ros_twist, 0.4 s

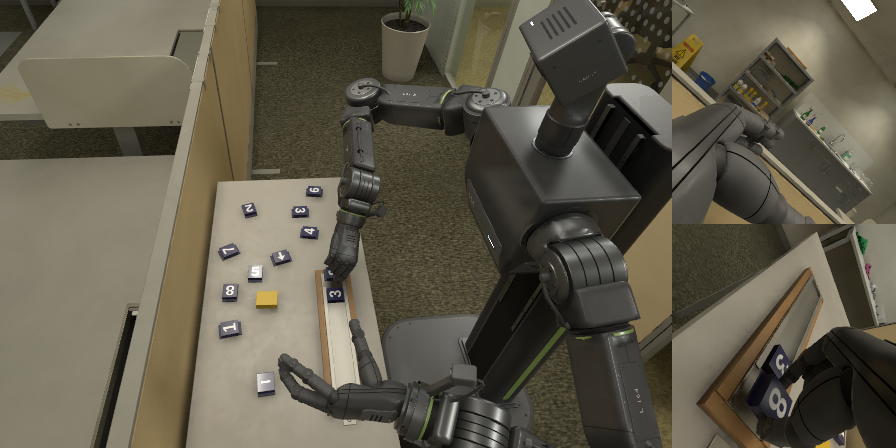R 412 -19 41, 38 -1 -92, 1 100 0, 17, tips 13 19 105, 13 59 106, 5 37 55, -9 34 50, -18 34 45. L 478 311 339, 45 -89 3, -89 -45 -5, 81, tips 13 10 103, 18 -89 104, 3 -89 105, -11 -90 102, -24 -88 86. Base. Camera 510 568 829, -11 -68 -73, -99 11 4

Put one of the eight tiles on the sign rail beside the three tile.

right_twist: {linear: {x: 0.002, y: -0.003, z: -0.030}, angular: {x: 0.02, y: 0.02, z: 0.00}}
right_gripper: {position: 0.002}
right_thumb: {thumb_x: 0.001, thumb_y: -0.006, thumb_z: 0.002}
right_index: {index_x: 0.001, index_y: 0.004, index_z: 0.003}
right_middle: {middle_x: 0.000, middle_y: 0.000, middle_z: 0.000}
right_ring: {ring_x: 0.000, ring_y: 0.000, ring_z: 0.000}
right_little: {little_x: 0.000, little_y: 0.000, little_z: 0.000}
left_twist: {linear: {x: 0.000, y: 0.000, z: 0.000}, angular: {x: 0.00, y: 0.00, z: 0.00}}
left_gripper: {position: 0.081}
left_thumb: {thumb_x: 0.000, thumb_y: 0.000, thumb_z: 0.000}
left_index: {index_x: 0.000, index_y: 0.000, index_z: 0.000}
left_middle: {middle_x: 0.000, middle_y: 0.000, middle_z: 0.000}
left_ring: {ring_x: 0.000, ring_y: 0.000, ring_z: 0.000}
left_little: {little_x: 0.000, little_y: 0.000, little_z: 0.000}
cmd_vel: {linear: {x: 0.000, y: 0.000}, angular: {z: 0.000}}
